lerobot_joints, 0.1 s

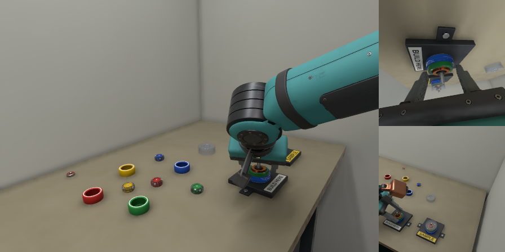R joints 18 -23 139 -49 55 90, 384 -252 43, 8 -67 -73, 99 12 0, 58. Base. Camera 288 268 300, 46 -84 -28, -88 -46 -4
{"j1.pos": 18.4, "j2.pos": -23.4, "j3.pos": 138.9, "j4.pos": -48.8, "j5.pos": 54.6, "j6.pos": 90.4, "grip.pos": 53, "forward.pos": 0.0, "left.pos": 0.0, "turn_left.pos": 0.0}

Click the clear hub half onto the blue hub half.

{"j1.pos": 19.3, "j2.pos": -24.0, "j3.pos": 135.8, "j4.pos": -46.7, "j5.pos": 55.2, "j6.pos": 84.8, "grip.pos": 53, "forward.pos": 0.1, "left.pos": 0.0, "turn_left.pos": 0.0}
